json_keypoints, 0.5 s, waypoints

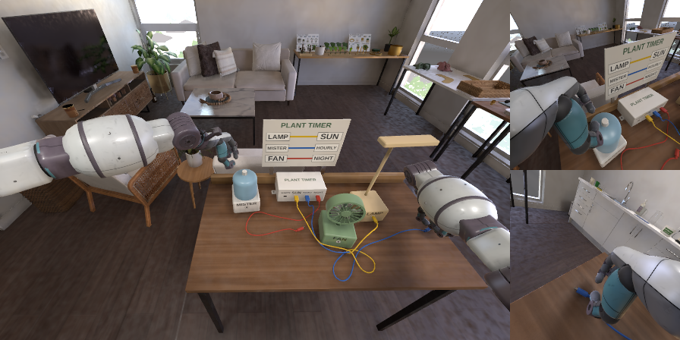R 624 -666 35, -1 -10 -100, -87 -49 6, 9, tips 24 37 134, 26 80 135, 9 54 92. L 722 126 259, -4 -43 -90, -100 8 0, 9, tips 24 -37 133, 26 -80 135, 8 -54 93. Base. Camera 121 5 750, 75 5 -66, 7 -100 0
{"right": {"points": [625.6, -654.5, 154.4, 637.2, -659.0, 34.2, 611.6, -673.4, 35.9], "thumb": [24.4, 37.2, 133.6], "index": [26.0, 79.7, 134.9], "middle": [8.7, 54.5, 92.4]}, "left": {"points": [726.3, 176.8, 367.4, 707.0, 126.9, 259.0, 736.3, 124.5, 258.9], "thumb": [23.8, -37.1, 133.1], "index": [26.0, -79.7, 135.3], "middle": [8.2, -54.3, 93.3]}, "base": [0.0, 0.0, 0.000]}

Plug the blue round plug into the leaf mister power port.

{"right": {"points": [631.8, -661.8, 112.5, 643.6, -666.6, -7.8, 617.2, -680.4, -6.1], "thumb": [24.4, 36.6, 133.1], "index": [25.9, 80.0, 135.0], "middle": [8.7, 54.7, 92.0]}, "left": {"points": [726.8, 177.3, 366.9, 707.2, 127.4, 258.5, 736.9, 125.0, 258.4], "thumb": [23.9, -37.1, 133.1], "index": [26.1, -79.9, 135.8], "middle": [8.0, -54.5, 92.5]}, "base": [0.1, -0.1, 0.000]}
